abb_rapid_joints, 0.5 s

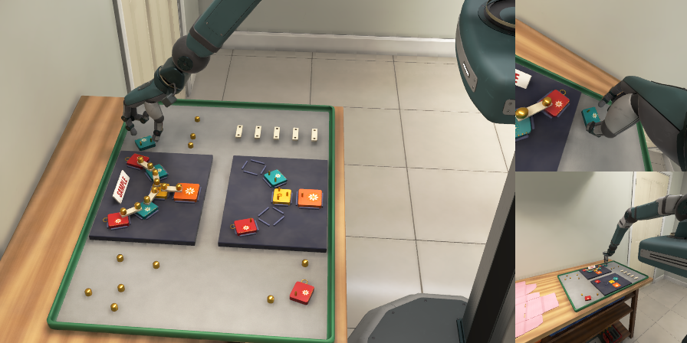R joints 9 84 58 0 9, 757 -96 40, 3 9 -100, 96 -28 0, 24, tips 15 20 125, 15 74 125, 7 43 74. Torso joints 875. Base. Camera 392 1045 945, 8 -75 -66, -100 -10 -1
MoveAbsJ [9.5,84.4,58.2,0.0,8.5], vmax, fine, tool0;
g_MoveTo 23.8;
Set_thumb [15.2,19.7,124.6];
Set_index [15.1,73.8,125.0];
Set_middle [6.5,43.3,73.8];
Set_torso [875.1];
Set_base [0.0,0.0,0.0];

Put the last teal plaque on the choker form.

MoveAbsJ [7.4,83.0,61.0,-4.7,-27.8], vmax, fine, tool0;
g_MoveTo 24.0;
Set_thumb [15.7,19.1,124.6];
Set_index [14.6,74.4,124.9];
Set_middle [6.5,43.5,73.2];
